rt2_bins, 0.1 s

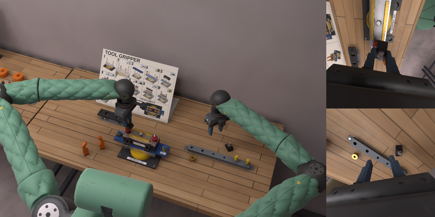R 799 -135 142, 0 0 -100, 74 -67 -1, 44. L 641 243 214, 0 0 -100, -99 13 0, 25. Base. Camera -379 -325 1566, 63 24 -74, 36 -93 0

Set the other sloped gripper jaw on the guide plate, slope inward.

0 134 112 120 128 127 121 152 131 122 121 128 128 135 254 128 128 128
